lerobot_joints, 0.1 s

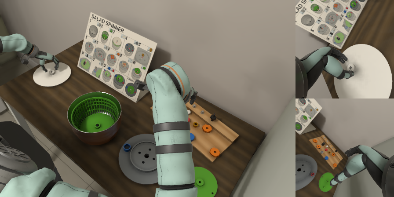R joints 33 66 -7 119 96 -111 75, 454 -328 359, 0 0 -100, 100 0 0, 81, tips 13 -10 103, 18 89 104, 3 90 105. L joints 23 59 -37 66 102 -41 -25, 484 450 42, 0 -1 -100, -92 39 0, 37, tips 13 -15 104, 18 -64 105, 3 -64 105. Torso joints 358. Base. Camera 53 -531 878, 53 42 -74, 64 -76 3
{"right_j1.pos": 32.9, "right_j2.pos": 66.4, "right_j3.pos": -7.4, "right_j4.pos": 119.5, "right_j5.pos": 95.6, "right_j6.pos": -111.4, "right_j7.pos": 74.8, "right_grip.pos": 100, "right_thumb_x.pos": 12.6, "right_thumb_y.pos": -10.3, "right_thumb_z.pos": 103.3, "right_index_x.pos": 17.8, "right_index_y.pos": 89.0, "right_index_z.pos": 104.3, "right_middle_x.pos": 3.4, "right_middle_y.pos": 89.6, "right_middle_z.pos": 105.3, "left_j1.pos": 23.4, "left_j2.pos": 59.4, "left_j3.pos": -36.5, "left_j4.pos": 65.9, "left_j5.pos": 102.0, "left_j6.pos": -41.1, "left_j7.pos": -25.4, "left_grip.pos": 46, "left_thumb_x.pos": 12.5, "left_thumb_y.pos": -14.8, "left_thumb_z.pos": 104.5, "left_index_x.pos": 17.6, "left_index_y.pos": -64.3, "left_index_z.pos": 105.2, "left_middle_x.pos": 3.5, "left_middle_y.pos": -64.2, "left_middle_z.pos": 105.1, "t1.pos": 357.9, "forward.pos": 0.0, "left.pos": 0.0, "turn_left.pos": 0.0}

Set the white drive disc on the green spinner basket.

{"right_j1.pos": 32.9, "right_j2.pos": 66.4, "right_j3.pos": -7.4, "right_j4.pos": 119.5, "right_j5.pos": 95.6, "right_j6.pos": -111.4, "right_j7.pos": 74.8, "right_grip.pos": 100, "right_thumb_x.pos": 12.6, "right_thumb_y.pos": -10.3, "right_thumb_z.pos": 103.3, "right_index_x.pos": 17.8, "right_index_y.pos": 89.0, "right_index_z.pos": 104.3, "right_middle_x.pos": 3.4, "right_middle_y.pos": 89.6, "right_middle_z.pos": 105.3, "left_j1.pos": 23.5, "left_j2.pos": 56.8, "left_j3.pos": -35.9, "left_j4.pos": 62.1, "left_j5.pos": 102.8, "left_j6.pos": -40.8, "left_j7.pos": -29.2, "left_grip.pos": 46, "left_thumb_x.pos": 12.6, "left_thumb_y.pos": -14.5, "left_thumb_z.pos": 104.5, "left_index_x.pos": 17.6, "left_index_y.pos": -63.8, "left_index_z.pos": 105.2, "left_middle_x.pos": 3.5, "left_middle_y.pos": -63.7, "left_middle_z.pos": 105.1, "t1.pos": 357.8, "forward.pos": 0.0, "left.pos": 0.0, "turn_left.pos": 0.0}
